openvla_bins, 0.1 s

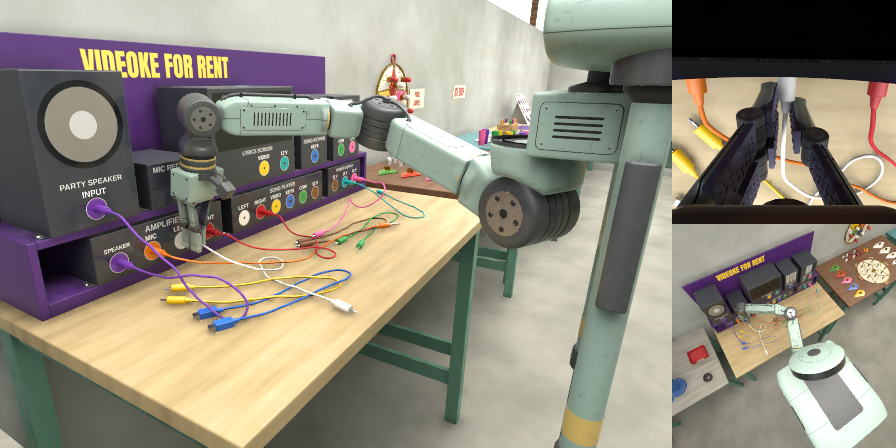R -276 31 898, -14 91 38, 51 -26 82, 9. Base. Camera 369, 1 -95 -31

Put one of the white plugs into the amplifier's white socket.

129 128 127 127 128 128 0 128 128 128
